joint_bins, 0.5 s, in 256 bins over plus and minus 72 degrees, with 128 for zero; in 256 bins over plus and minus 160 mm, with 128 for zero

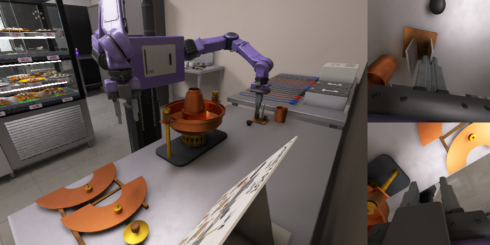R joints 161 -4 -18 118 28 -53 4, 430 -339 222, 0 0 -100, -28 -96 0, 40. L joints 126 72 36 103 73 81 -81, 468 415 95, 0 0 -100, -99 -13 0, 2. Torso joints 725. Base. Camera 970 -562 455, -70 59 -41, 65 76 -2

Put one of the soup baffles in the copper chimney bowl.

128 128 128 128 128 128 128 109 150 131 128 132 124 154 117 1 128 128 128 128
